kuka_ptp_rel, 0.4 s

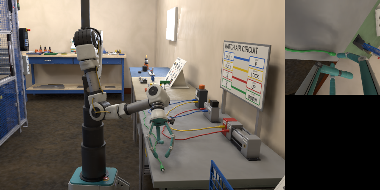R joints 10 11 19 99 -30 -90 57, 434 -635 45, 8 -66 -74, 10 -74 67, 52, tips 0 53 154, 19 11 200, -19 11 200. Torso joints 422. Base. Camera 402 -1666 545, -5 97 -23, 100 5 1

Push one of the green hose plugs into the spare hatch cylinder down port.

PTP_REL {A1 -0.96, A2 -0.22, A3 0.38, A4 -4.38, A5 0.04, A6 4.72, A7 2.52}
GRIP(52.3)
